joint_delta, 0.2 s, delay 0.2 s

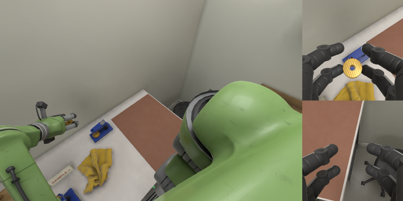R joints 89 -21 84 41 103 -143 55, 260 -557 1058, 67 21 -71, 29 -96 0, 40, tips 18 -28 146, 18 28 147, -18 28 147, -18 -28 147. L joints -9 -37 90 81 52 -112 110, 527 57 1204, 60 -37 -71, -53 -85 0, 24, tips 18 20 147, 18 -20 146, -18 -20 147, -18 21 147. Torso joints 817. Base. Head -40 50. Camera 91 -51 1659, 49 -41 -77, -64 -77 0

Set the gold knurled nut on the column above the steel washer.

R500501500500500500500501t500500501i500500499m500500499r500500499 L500500500500500500500501t500500500i500500500m500515495r500486496 B501472495
